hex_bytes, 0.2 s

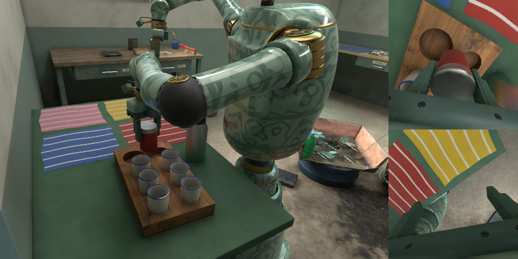R -157 235 1183, -5 100 -1, -11 0 99, 110. L -124 383 699, 0 100 1, 75 0 66, 57. Base. Camera 1297, 3 45 89, 100 -6 0

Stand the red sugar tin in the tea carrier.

8008008008008008000007C6925852800800800892800800800
